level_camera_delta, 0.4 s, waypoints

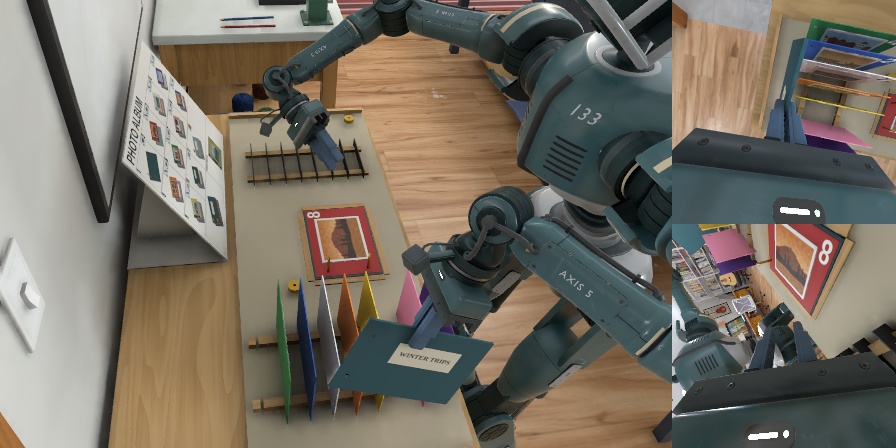R 36 771 987, 60 47 -64, -32 88 35, 26. L 143 649 457, -35 92 -18, -16 14 98, 3. Base. Camera 884, 4 70 72, 100 -5 0

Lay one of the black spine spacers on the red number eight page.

R523508547515464543492 L500499500500500500497
